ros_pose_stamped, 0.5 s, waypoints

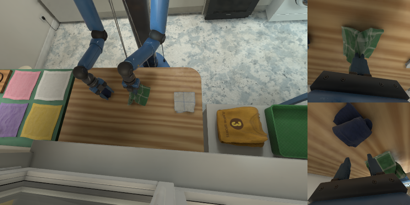R 500 -149 210, 22 38 -90, -87 50 1, 51. L 485 35 231, 13 -1 -99, 7 100 0, 3. Base. Camera 812 276 1028, -31 -14 -94, -8 99 -12
right_pose: {position: {x: 0.5001, y: -0.1492, z: 0.2096}, orientation: {x: -0.487, y: 0.844, z: 0.115, w: 0.194}}
right_gripper: {position: 0.0509}
left_pose: {position: {x: 0.4850, y: 0.0350, z: 0.2314}, orientation: {x: 0.036, y: 0.997, z: -0.002, w: 0.065}}
left_gripper: {position: 0.0030}
base: {forward: 0.0000, left: 0.0000, turn_left: 0.000}

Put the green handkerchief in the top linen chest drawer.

left_pose: {position: {x: 0.5088, y: 0.0561, z: 0.2884}, orientation: {x: 0.037, y: 0.991, z: -0.003, w: 0.128}}
left_gripper: {position: 0.0045}
base: {forward: 0.0001, left: 0.0002, turn_left: 0.000}
